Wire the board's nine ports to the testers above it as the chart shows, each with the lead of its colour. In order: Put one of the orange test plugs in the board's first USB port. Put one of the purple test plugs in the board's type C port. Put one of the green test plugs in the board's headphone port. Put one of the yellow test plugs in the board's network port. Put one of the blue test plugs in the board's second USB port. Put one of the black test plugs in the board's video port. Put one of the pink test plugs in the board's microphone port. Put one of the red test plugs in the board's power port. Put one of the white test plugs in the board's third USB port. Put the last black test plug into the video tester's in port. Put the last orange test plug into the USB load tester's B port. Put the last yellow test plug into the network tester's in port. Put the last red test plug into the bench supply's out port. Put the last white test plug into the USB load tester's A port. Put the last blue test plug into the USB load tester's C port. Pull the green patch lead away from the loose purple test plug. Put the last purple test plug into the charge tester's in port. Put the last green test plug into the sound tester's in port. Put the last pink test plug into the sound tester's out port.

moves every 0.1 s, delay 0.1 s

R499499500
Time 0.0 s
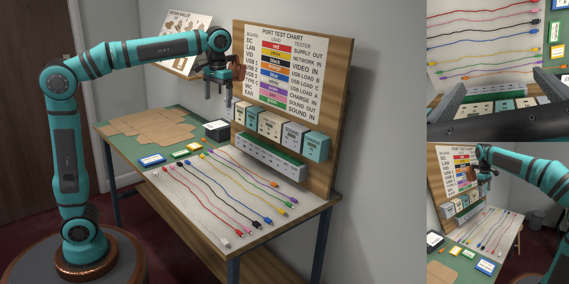C526 R505613568500600500434500575110

B498498500
B493492500
R498498499 B486484500
B479476500
B472469500
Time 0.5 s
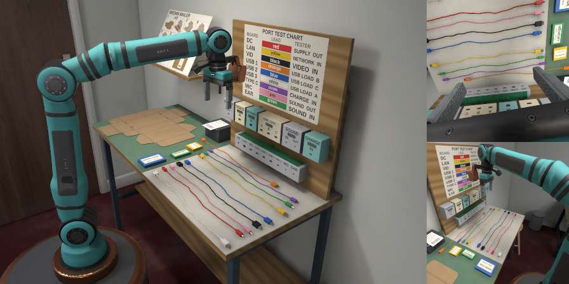C526 R505613562500600500434500575110

B466463500
B461458500
B458453500
B455449501
B453447501
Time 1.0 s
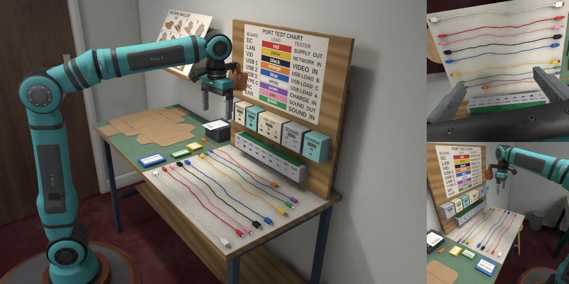C526 R505613530500600500434500575110

B452447500
B453448500
B455450500
B457453500
B461457500
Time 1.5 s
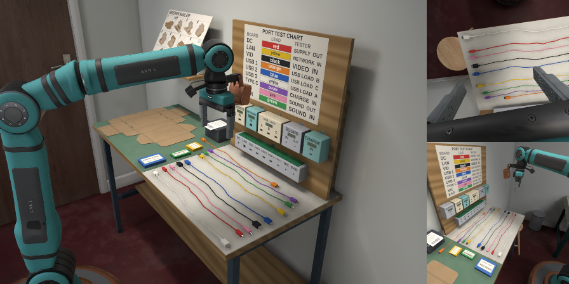C526 R504613498500600500434500575110

B466462500
B472469500
B479476500
B486484500
B493492500
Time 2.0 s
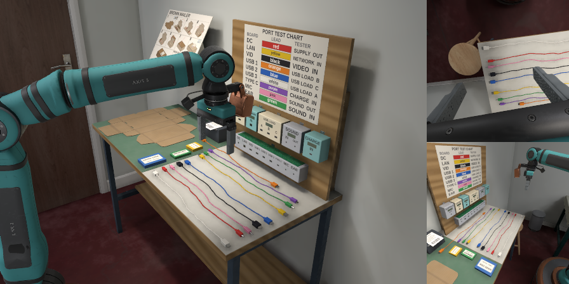C526 R504613475500600500434500575110

hold
hold
hold
hold
R499502508502501497495
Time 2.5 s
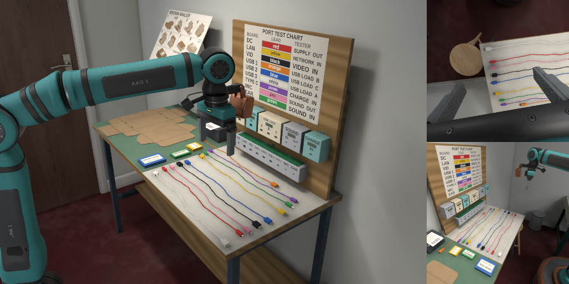C526 R504613474500600500434500575110

R501507518504503494485
R502512530507505491500
R503516538510506488490
R504520545511507486500
R504522549512508483489
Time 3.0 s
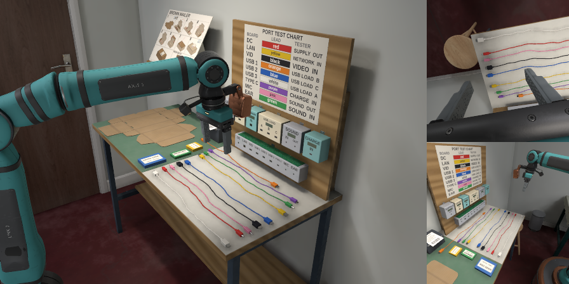C526 R505617483509599507438500578085

R505523552513508482500
R504524553513508481489
R505524554513508481500
R505524554512508481490
R505524554511508480500
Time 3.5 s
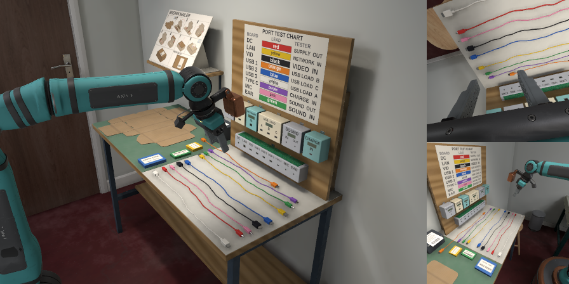C526 R507628505536591522448500585053

R505523554511508480492
R504521550510508481500
R504519545509507483495
R503516537507505486500
R502512529506504489500
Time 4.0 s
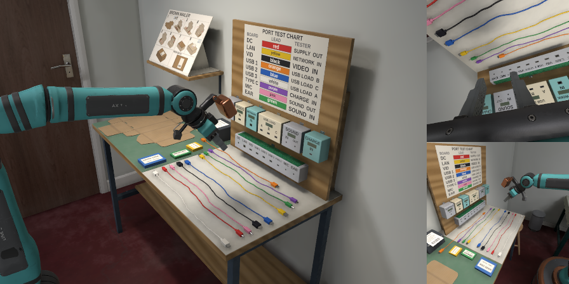C526 R509636523557578527457501590040

R501508519
hold
hold
hold
hold
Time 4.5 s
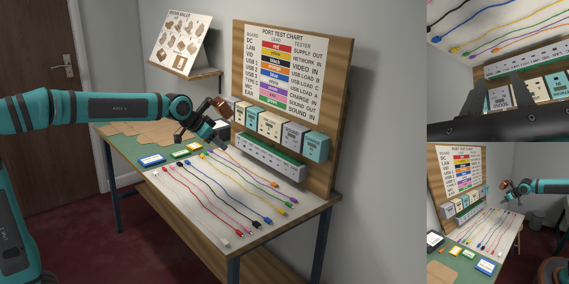C526 R510639529563572528459500591040

hold
hold
R498498499
R498497498
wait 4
R507504504501504499500
R515509508501509498500
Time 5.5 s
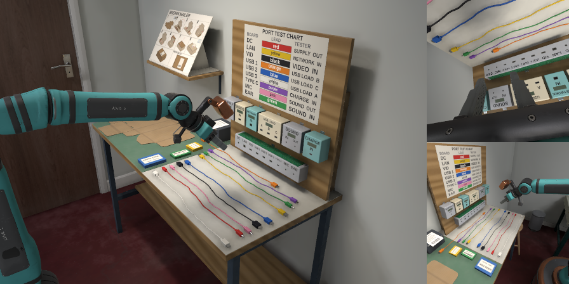C526 R510638529563572528459500591040

R525515513502514497500
R531517516503518496500
R537520519503521496500
R540522520503523495500
R542525522503524495500
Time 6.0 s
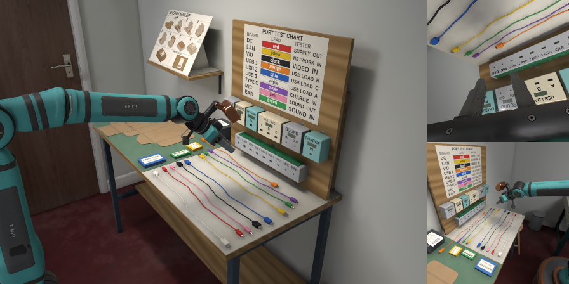C526 R519644533570569518477498597040

R543528522503524494500
R543532522503525494500
R543536522502525494500
R543540522502525494500
R542543522501524494500
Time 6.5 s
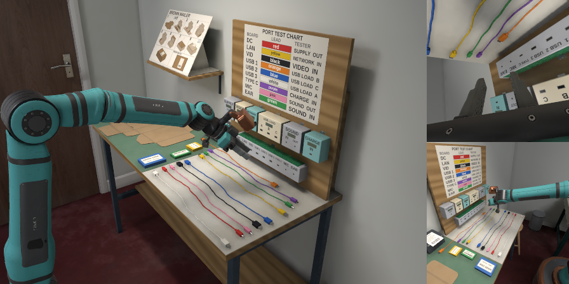C526 R536656542576564496509495599040

R540541520501523494500
R536538517500521494500
R529531514500517495500
R522524511500513496500
R513514507500508498500
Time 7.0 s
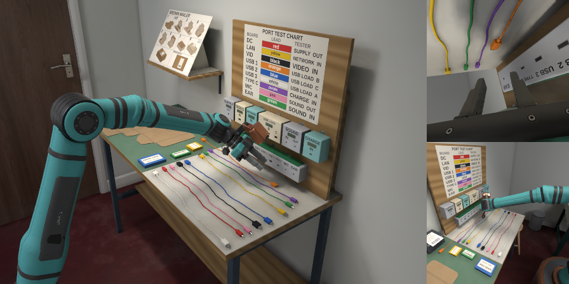C526 R551672551576559473538492592040

hold
hold
hold
hold
R505507496
R511515493
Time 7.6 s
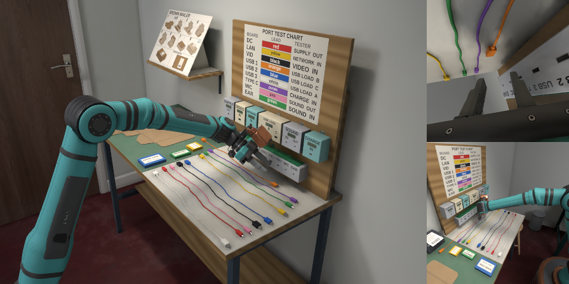C526 R555676553575558468545491589040

R517525490
R519530489
R516530491
R512527493
R506519495
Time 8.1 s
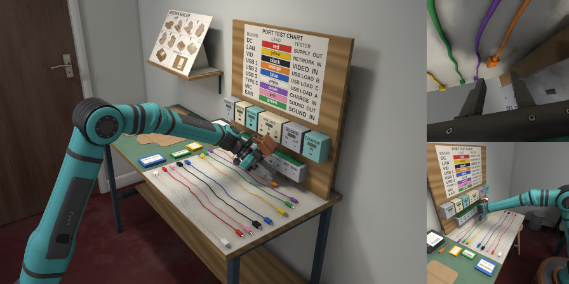C526 R561685550575558468545491589040

R502512497
R500506499
hold
hold
R499500500500499500460
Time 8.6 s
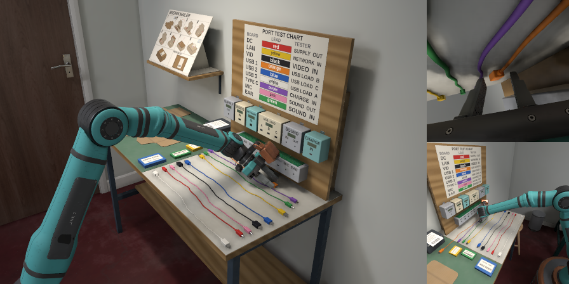C526 R562690548575558468544491589040

hold
R500500500
hold
hold
hold
R498489500501496501500
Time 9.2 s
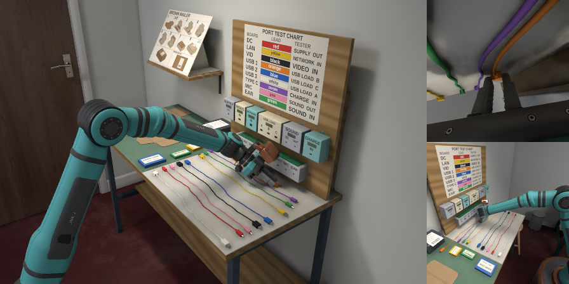C526 R562691549576557469544491589016

R496478502501492501500
R492466505500486501500
R486459509500482500500
R480461514499478500500
R475465518499476500500
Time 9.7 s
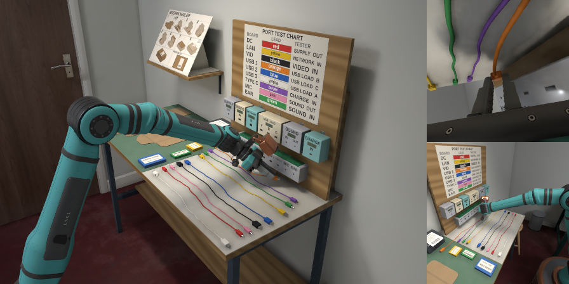C526 R560681550579558480530492595016

R471470521498474500500
R468474523498474500500
R467477524498474499500
R467480524498474499500
R467484524498474499500
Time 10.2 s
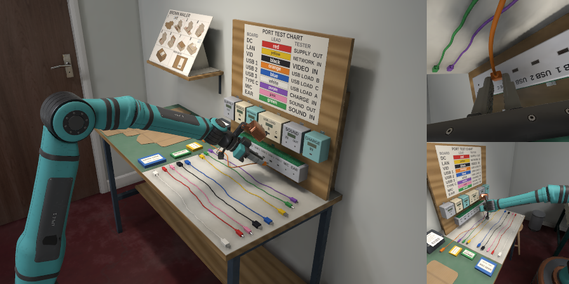C526 R548671559581558506497495600016

R468487523498473499500
R470489524499473499500
R473492525499474500500
R483495525499475500500
R493499525499478499500
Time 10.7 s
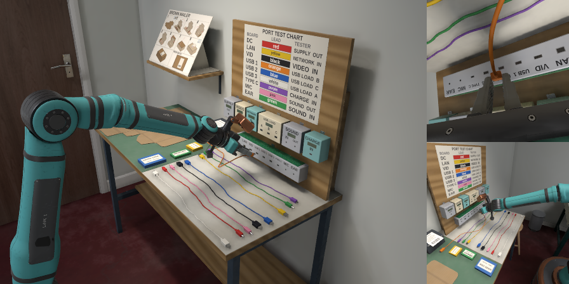C526 R537666568575558532462498592016

R504502522500482499500
R509503519500486498500
R509502512500491499500
hold
hold
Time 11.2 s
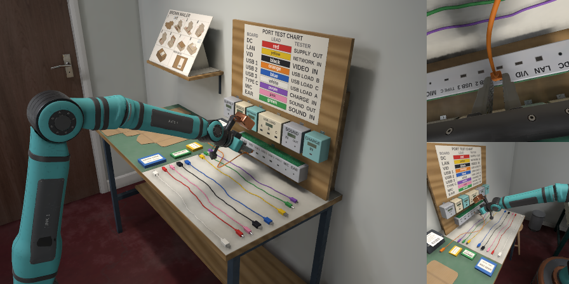C526 R538667576567557547443500582016

hold
hold
hold
R501505502
R503511505
R506516506
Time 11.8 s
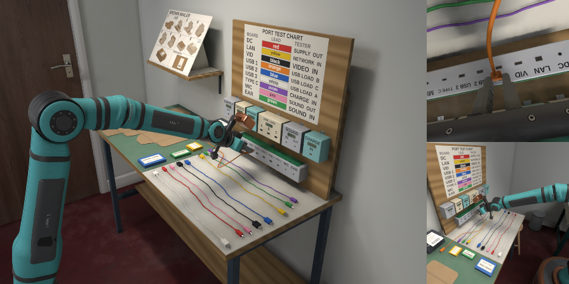C526 R538667577567557548442500582016

R508517507
R507512506
R507506505
R506502504
R506499504
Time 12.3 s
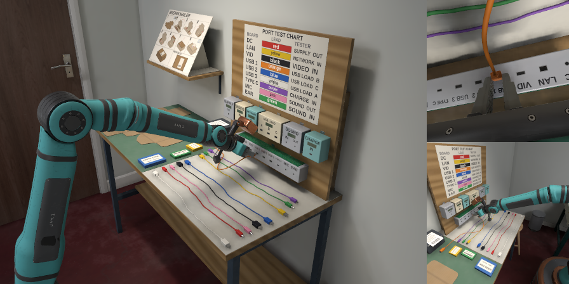C526 R541673579567557548442500582016

R506498504
R507498505
R509498506
R510498507
R510499507
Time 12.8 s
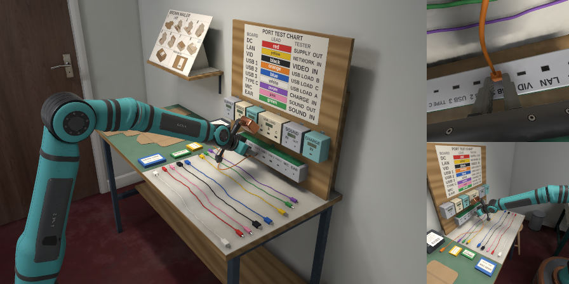C526 R543674581566558547442500582016

hold
hold
hold
R502499501
R500499499
R498499498
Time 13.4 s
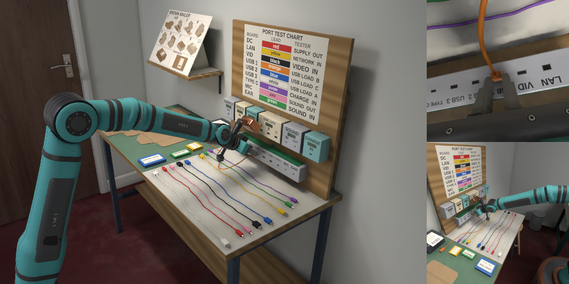C526 R544673581566558547442500582016

R497499498
hold
hold
hold
R498499498499500500512
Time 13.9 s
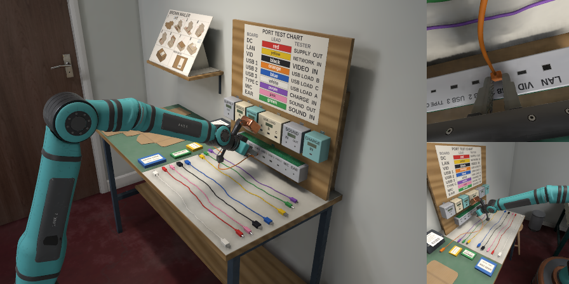C526 R544674581567557548442500582016

hold
R498498499
hold
R498498499
R491493495500499500500
R482488490500498500500
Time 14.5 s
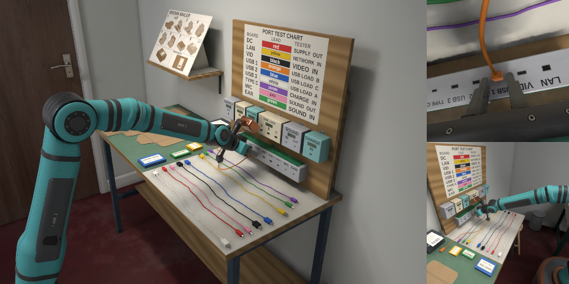C526 R544674581567557547442500582028

R473483488500495500500
R468480488500492501500
R468484492499490502500
R473487499498487502500
R478492506497484503500
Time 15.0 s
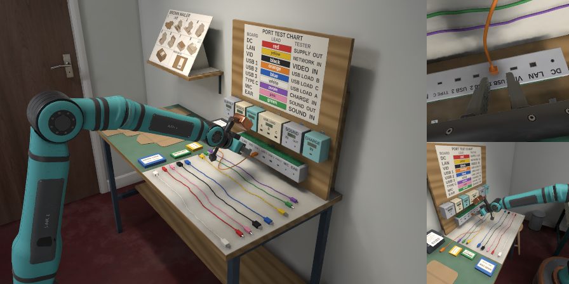C526 R534668577563558552437500577028

R482495513497481504500
R483496517496479504500
R482497520495477504500
R482497521494476504500
R482497521494475504500
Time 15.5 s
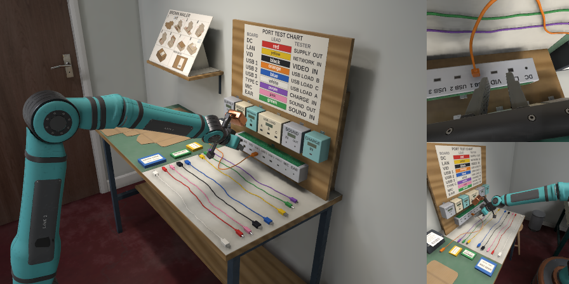C526 R527667581547563562420501560028

R482497521494475504497
R482498521495474503500
R482499522496474502500
R482501522498474501500
R481503522500474501500
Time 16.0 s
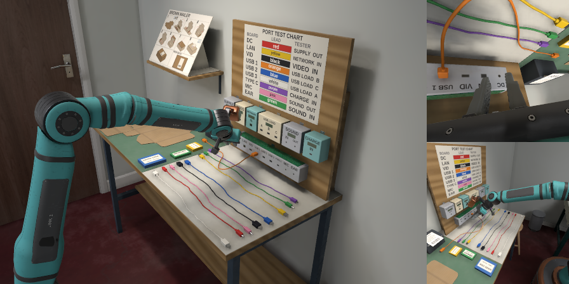C526 R520666590521570568404500530025

R481506522503475500500
R481508521505475500500
R482510521506475500500
R483511521507475501500
R483511521507475502500
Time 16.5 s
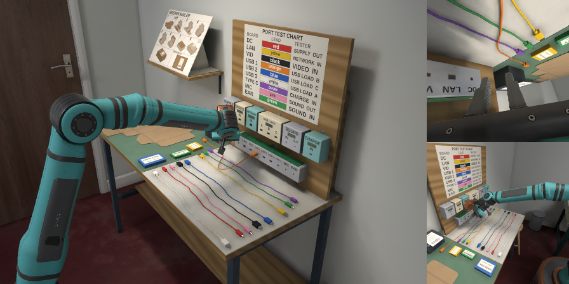C526 R513669598497568573400501496025

R483511521508475502500
R482511521507475502500
R482512521506475502500
R482512520505476502500
R484511519503478502500
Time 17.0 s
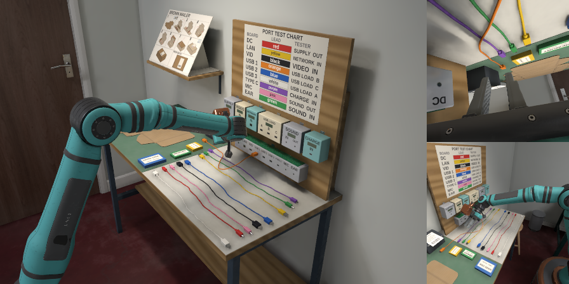C526 R506674607471561574407501463025

R486509516502481502500
R489506512501484501500
R492504508500489501500
hold
hold
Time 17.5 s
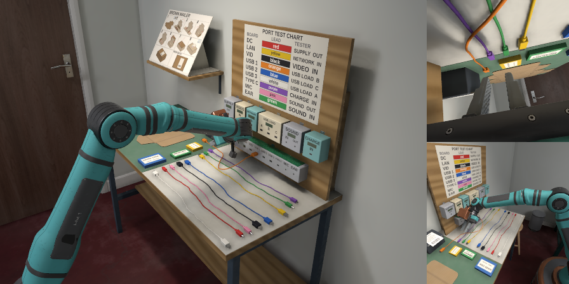C526 R501678613452558566420500441025

hold
hold
R497505507500503500500
R495513514500506500500
R493521521500508499500
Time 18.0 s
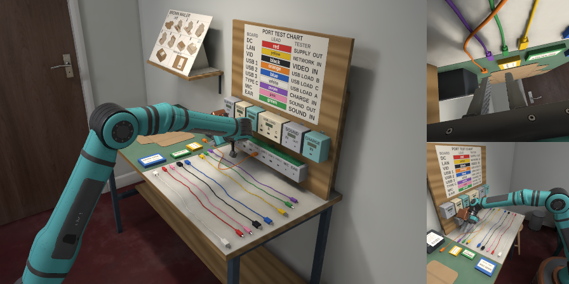C526 R500679615452558565420500441025

R493526523500509499500
R494527520500508499500
R495524515500506500500
R496518508
R498512503
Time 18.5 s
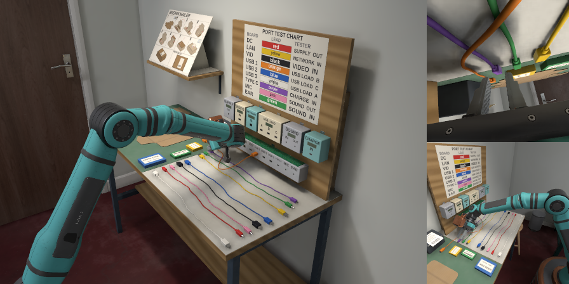C526 R498689622458558569415500448025

hold
hold
hold
R499499499500500500475
hold
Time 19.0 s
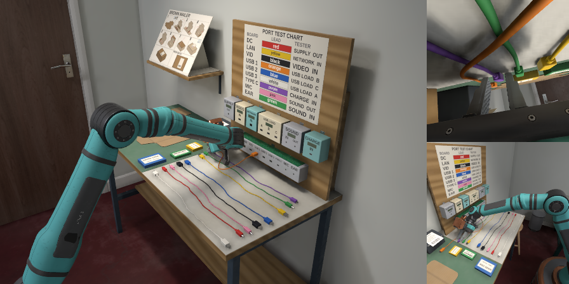C526 R498691623458558570414500449025

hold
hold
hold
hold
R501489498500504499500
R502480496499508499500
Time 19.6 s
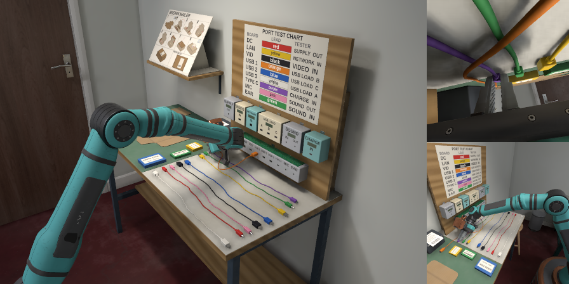C526 R498691623458558570414500449011

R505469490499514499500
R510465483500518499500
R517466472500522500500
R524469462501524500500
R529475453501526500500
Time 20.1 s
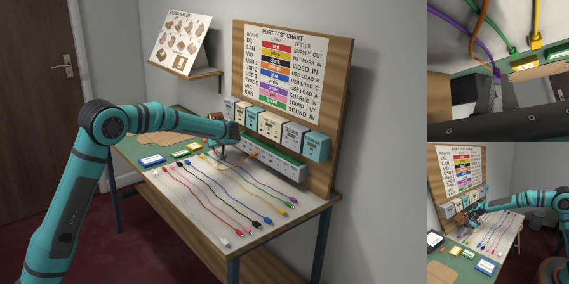C526 R501681618472559576406500465006

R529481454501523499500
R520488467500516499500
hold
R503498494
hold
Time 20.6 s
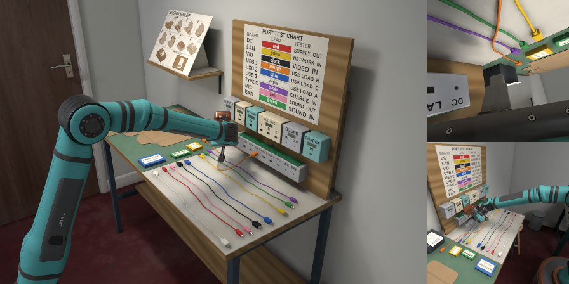C526 R510674604493558581400500491000

hold
R497498502500496500510
R495498504500493500508
R493498508500488500500
R492498510500484500505
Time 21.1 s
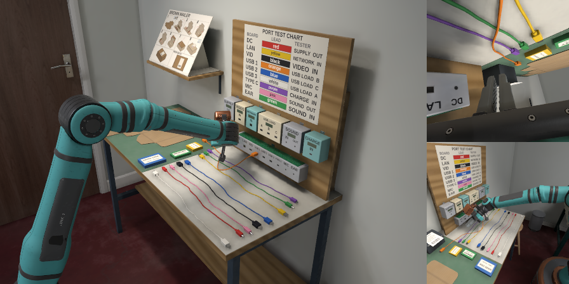C526 R510674604490559580401500488006

R490498512500481500500
R489498513500479500506
R488500514500478501500
R488502514500477501503
R489503513500478501500
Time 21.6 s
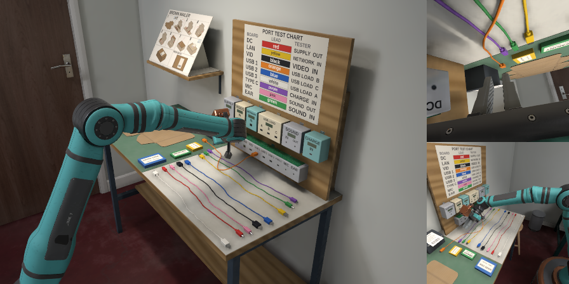C526 R506674610470559575407500462019

R491503512500481500500
R492502510500484500500
R493501508500488500500
R495501505500492500500
R497500502500496500503
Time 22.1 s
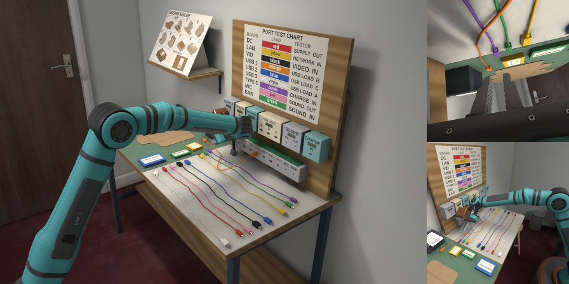C526 R503676614453559566419500442019

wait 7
R499498500
hold
hold
R495506505
R491514511501499501500
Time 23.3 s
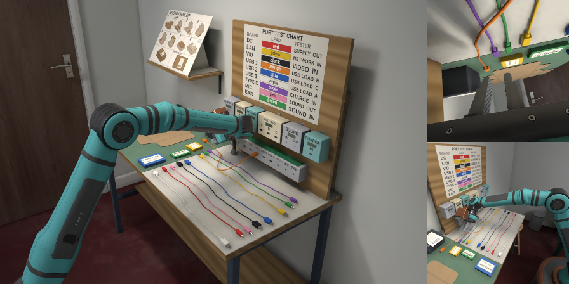C526 R502676614452559565420500440022

R488525516
R487530518
R488530515
R490526511
R494519506
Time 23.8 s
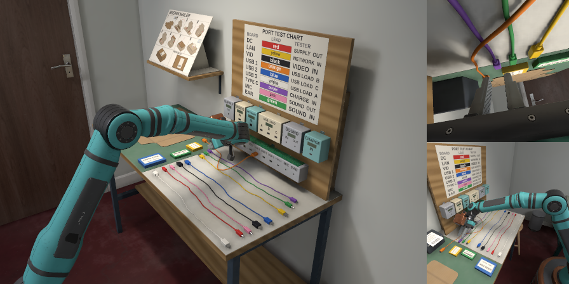C526 R498686620450558565421500439022

R497513503
hold
hold
R499500499
R499499499500500500479
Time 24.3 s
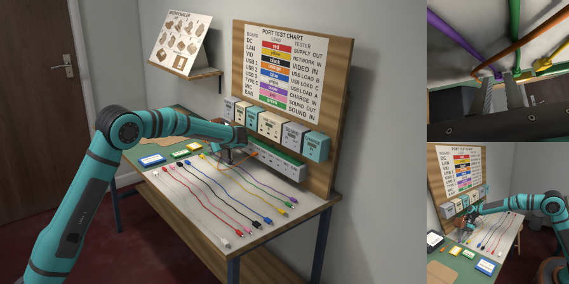C526 R497691622450558565421500439022

hold
hold
hold
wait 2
R500490498501503500500
R502481495501508500500
